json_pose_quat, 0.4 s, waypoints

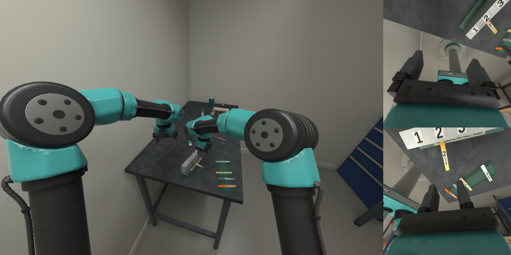R 621 27 1020, -1 0 -100, 90 -43 -1, 40. L 582 226 1106, 0 0 -100, 0 -100 0, 94. Camera 59 13 1525, 85 12 -51, 14 -99 0
{"right": {"position": [0.621, 0.027, 1.020], "rotation": [0.001, -0.845, -0.535, 0.005], "gripper": 0.040}, "left": {"position": [0.582, 0.226, 1.106], "rotation": [0.000, 1.000, 0.000, 0.000], "gripper": 0.094}}

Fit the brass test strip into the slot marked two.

{"done": true}
